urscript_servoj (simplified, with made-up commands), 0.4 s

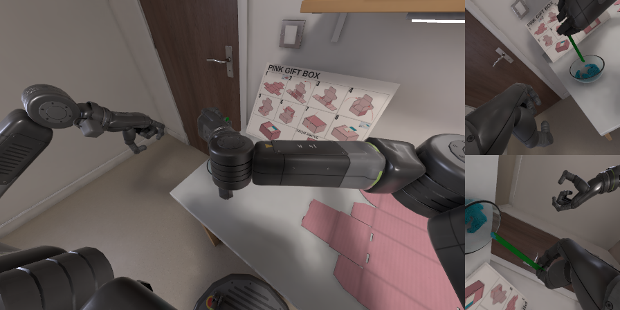R joints 101 -5 -87 106 17 -73 4, 475 220 1012, 96 0 -29, 0 100 0, 0, tips 14 40 123, 22 51 125, 7 50 125, -10 43 56, -22 42 51. L joints 132 108 -99 124 93 -73 3, 369 432 953, 8 -2 -100, -96 26 -8, 22, tips 16 -21 107, 16 -73 108, 6 -44 74, -10 -40 66, -22 -39 59. Torso joints 188. Base. Head 24 38. Camera 148 38 1271, 61 32 -73, 40 -91 -6
right: servoj([1.7617, -0.0791, -1.5215, 1.8470, 0.3012, -1.2783, 0.0757])
right: rq_move(255)
right: set_thumb([0.014, 0.040, 0.123])
right: set_index([0.022, 0.051, 0.125])
right: set_middle([0.007, 0.050, 0.125])
right: set_ring([-0.010, 0.043, 0.056])
right: set_little([-0.022, 0.042, 0.051])
left: servoj([2.3114, 1.8805, -1.7285, 2.1636, 1.6162, -1.2714, 0.0517])
left: rq_move(196)
left: set_thumb([0.016, -0.021, 0.107])
left: set_index([0.016, -0.073, 0.108])
left: set_middle([0.006, -0.044, 0.074])
left: set_ring([-0.010, -0.040, 0.066])
left: set_little([-0.022, -0.039, 0.059])
set_torso([0.188])
set_base([0.000, 0.000, 0.0000])
set_head([0.4179, 0.6702])

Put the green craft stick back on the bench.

right: servoj([1.8012, 0.0230, -1.4612, 1.9293, 0.4113, -1.3603, 0.2070])
right: set_thumb([0.016, 0.066, 0.110])
right: set_index([0.020, 0.038, 0.120])
right: set_middle([0.004, 0.036, 0.116])
right: set_little([-0.021, 0.041, 0.051])
left: servoj([2.3149, 1.8788, -1.7214, 2.1652, 1.6191, -1.2782, 0.0555])
left: rq_move(197)
left: set_ring([-0.010, -0.040, 0.065])
left: set_little([-0.021, -0.039, 0.059])
set_torso([0.187])
set_head([0.4162, 0.6697])
